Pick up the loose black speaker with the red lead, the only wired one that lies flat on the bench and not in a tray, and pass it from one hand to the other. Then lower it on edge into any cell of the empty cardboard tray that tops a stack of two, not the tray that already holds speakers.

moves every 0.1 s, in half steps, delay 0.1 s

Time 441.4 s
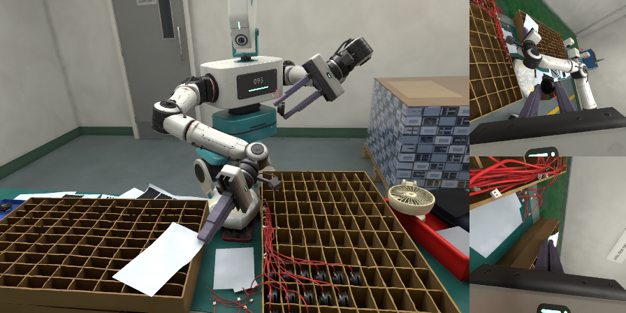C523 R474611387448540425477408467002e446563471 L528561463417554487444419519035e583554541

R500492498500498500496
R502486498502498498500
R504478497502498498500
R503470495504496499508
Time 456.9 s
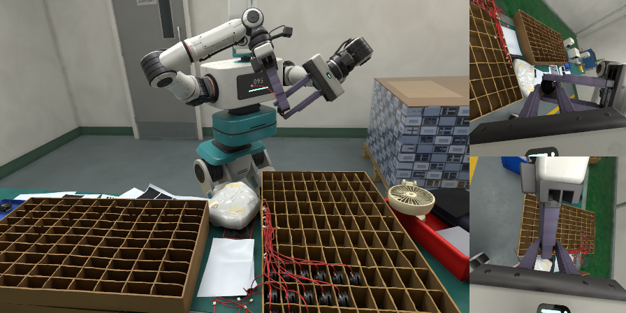C523 R533560461530586459482463409039e444529479 L528561463417554487444419519035e583554541

R500500500500500500496
R500502500500500500505
hold
hold
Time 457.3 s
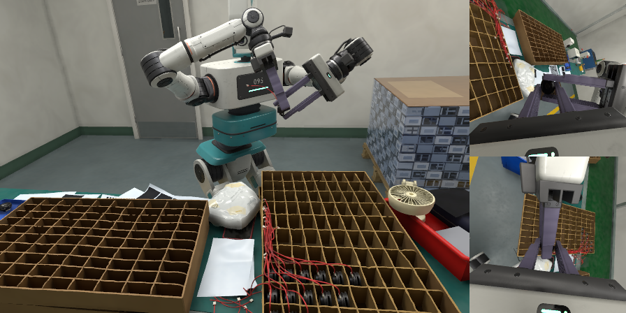C523 R533560461530586459482463409039e444529479 L529561463417554487444419519035e583554541

hold
hold
R500500500
hold
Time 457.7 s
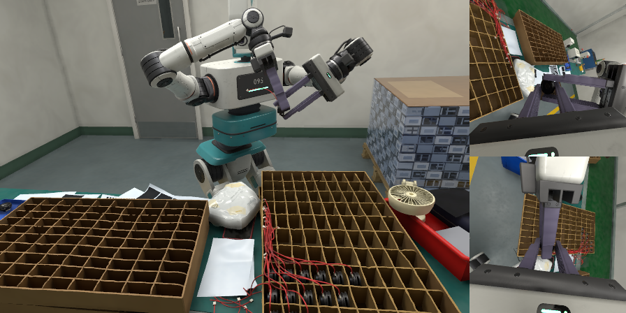C523 R533560461530586459482463409039e444529479 L528561463417554487444419519035e583554541

hold
hold
hold
hold
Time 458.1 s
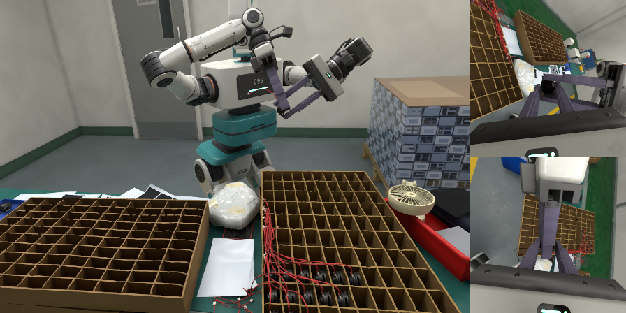C523 R533560461530586459482463409039e444529479 L528561463417554487444419519035e583554541

hold
hold
hold
hold
